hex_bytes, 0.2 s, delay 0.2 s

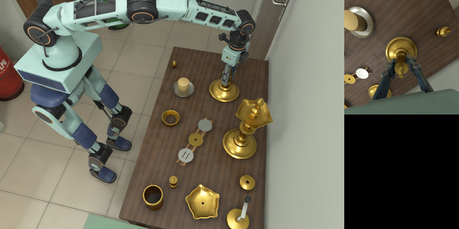R 237 837 727, 0 100 0, 66 0 76, 36. Base. Camera 932, -1 84 54, 100 1 0

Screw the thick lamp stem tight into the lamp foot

8048048028057FCCF0CBD800800800
